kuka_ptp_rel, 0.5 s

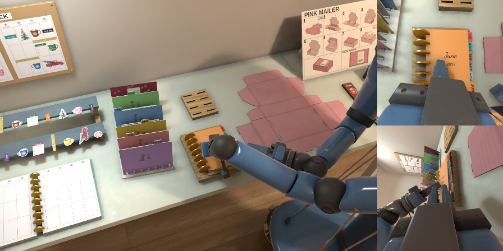R joints -39 -22 118 -77 -75 149, 428 -202 77, 81 -56 -18, -36 -21 -91, 13. L joints -34 40 60 28 -78 -54, 567 -231 53, 3 -57 -82, -100 -5 -1, 0. Torso joints 589. Base. Camera 760 469 1035, -10 -64 -77, -99 12 3

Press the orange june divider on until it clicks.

R: PTP_REL {A1 13.10, A2 -1.64, A3 8.02, A4 14.83, A5 19.60, A6 -32.18}
L: PTP_REL {A1 0.29, A2 -1.31, A3 8.90, A4 -0.55, A5 -6.52, A6 3.16}
L: GRIP(0.1)
SET_base({forward 0.2, left -0.4, turn_left -0.09})
